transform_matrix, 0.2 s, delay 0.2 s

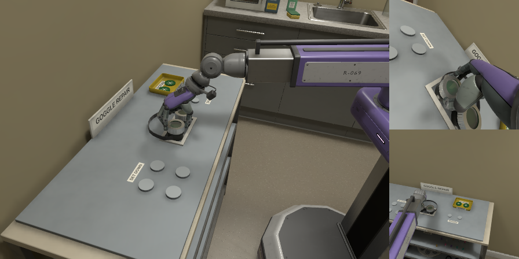R 734 -23 900, -1 1 -100, 99 17 -1, 52, tips 16 14 122, 24 80 123, 6 80 123, -8 29 64, -17 31 56. Base. Camera 686 752 1467, -2 -80 -60, -100 -2 5
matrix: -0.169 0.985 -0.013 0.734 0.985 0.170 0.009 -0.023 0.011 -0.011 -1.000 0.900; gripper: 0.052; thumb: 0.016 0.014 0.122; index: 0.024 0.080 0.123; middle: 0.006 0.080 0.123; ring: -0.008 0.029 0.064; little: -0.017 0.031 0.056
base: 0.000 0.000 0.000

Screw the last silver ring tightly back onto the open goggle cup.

matrix: 0.698 0.716 -0.002 0.734 0.716 -0.698 0.004 -0.022 0.002 -0.005 -1.000 0.900; gripper: 0.037; thumb: 0.018 0.043 0.114; index: 0.023 0.066 0.122; middle: 0.005 0.062 0.118; ring: -0.008 0.029 0.063; little: -0.016 0.031 0.058
